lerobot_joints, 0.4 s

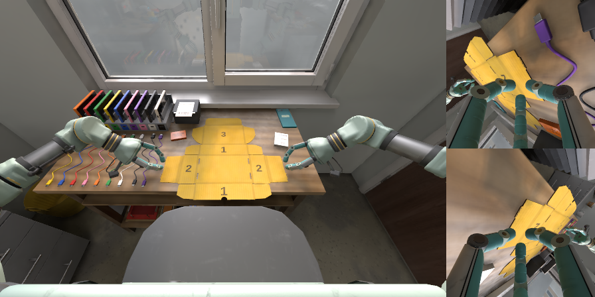R joints 70 65 -84 97 -76 70 86, 458 -251 40, 0 70 -72, 0 72 70, 19, tips 0 -18 147, 15 9 147, -15 9 147. L joints 49 61 -55 98 -93 83 91, 458 243 39, 0 -69 -72, 0 72 -69, 19, tips 0 18 147, 15 -9 147, -15 -9 147. Torso joints 248. Base. Head 0 49. Camera 103 0 540, 65 0 -76, 0 -100 0
{"right_j1.pos": 69.5, "right_j2.pos": 65.0, "right_j3.pos": -84.1, "right_j4.pos": 96.7, "right_j5.pos": -76.3, "right_j6.pos": 70.0, "right_j7.pos": 86.2, "right_grip.pos": 13, "right_thumb_x.pos": 0.0, "right_thumb_y.pos": -17.7, "right_thumb_z.pos": 146.7, "right_index_x.pos": 14.8, "right_index_y.pos": 8.6, "right_index_z.pos": 146.6, "right_middle_x.pos": -14.8, "right_middle_y.pos": 8.6, "right_middle_z.pos": 146.6, "left_j1.pos": 49.2, "left_j2.pos": 61.2, "left_j3.pos": -54.7, "left_j4.pos": 98.3, "left_j5.pos": -93.1, "left_j6.pos": 82.6, "left_j7.pos": 90.5, "left_grip.pos": 14, "left_thumb_x.pos": 0.0, "left_thumb_y.pos": 17.8, "left_thumb_z.pos": 146.8, "left_index_x.pos": 15.4, "left_index_y.pos": -8.8, "left_index_z.pos": 146.6, "left_middle_x.pos": -15.2, "left_middle_y.pos": -8.8, "left_middle_z.pos": 146.6, "t1.pos": 247.8, "forward.pos": 0.0, "left.pos": 0.0, "turn_left.pos": 0.0, "pan.pos": 0.0, "tilt.pos": 48.9}

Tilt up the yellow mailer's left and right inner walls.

{"right_j1.pos": 67.5, "right_j2.pos": 63.9, "right_j3.pos": -84.4, "right_j4.pos": 95.6, "right_j5.pos": -76.1, "right_j6.pos": 68.1, "right_j7.pos": 85.5, "right_grip.pos": 13, "right_thumb_x.pos": 0.0, "right_thumb_y.pos": -17.8, "right_thumb_z.pos": 147.1, "right_index_x.pos": 15.2, "right_index_y.pos": 8.7, "right_index_z.pos": 146.8, "right_middle_x.pos": -15.2, "right_middle_y.pos": 8.7, "right_middle_z.pos": 146.8, "left_j1.pos": 47.5, "left_j2.pos": 60.3, "left_j3.pos": -55.1, "left_j4.pos": 97.2, "left_j5.pos": -93.3, "left_j6.pos": 80.8, "left_j7.pos": 89.6, "left_grip.pos": 14, "left_thumb_x.pos": 0.0, "left_thumb_y.pos": 18.4, "left_thumb_z.pos": 146.5, "left_index_x.pos": 15.6, "left_index_y.pos": -9.1, "left_index_z.pos": 146.7, "left_middle_x.pos": -15.5, "left_middle_y.pos": -9.1, "left_middle_z.pos": 146.7, "t1.pos": 247.8, "forward.pos": 0.0, "left.pos": 0.1, "turn_left.pos": 0.0, "pan.pos": 0.0, "tilt.pos": 48.9}
